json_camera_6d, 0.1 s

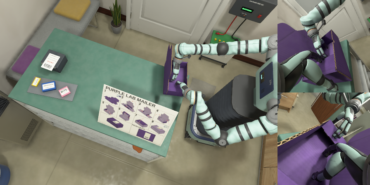R 243 -123 1378, -17 37 91, -15 91 -40, 60, tips 12 2 104, 17 75 105, 3 75 105. L 276 -16 1287, -13 26 96, 35 91 -20, 77, tips 13 6 104, 18 -84 105, 4 -84 105. Base. Camera 2101, 8 -38 -92
{"right": {"position": [0.243, -0.123, 1.378], "rotation": [0.974, 0.203, 0.104, -0.147, 0.907, -0.396], "gripper": 0.060, "thumb": [0.012, 0.002, 0.104], "index": [0.017, 0.075, 0.105], "middle": [0.003, 0.075, 0.105]}, "left": {"position": [0.276, -0.016, 1.287], "rotation": [0.926, -0.313, 0.210, 0.355, 0.913, -0.202], "gripper": 0.077, "thumb": [0.013, 0.006, 0.104], "index": [0.018, -0.084, 0.105], "middle": [0.004, -0.084, 0.105]}, "base": [0.000, 0.000, 0.000]}

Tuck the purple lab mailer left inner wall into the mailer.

{"right": {"position": [0.242, -0.119, 1.390], "rotation": [0.974, 0.201, 0.101, -0.148, 0.911, -0.386], "gripper": 0.058, "thumb": [0.013, 0.004, 0.104], "index": [0.018, 0.075, 0.105], "middle": [0.004, 0.075, 0.105]}, "left": {"position": [0.268, -0.012, 1.293], "rotation": [0.947, -0.261, 0.188, 0.302, 0.922, -0.244], "gripper": 0.070, "thumb": [0.013, -0.002, 0.105], "index": [0.018, -0.079, 0.106], "middle": [0.003, -0.082, 0.105]}, "base": [0.000, 0.000, 0.000]}
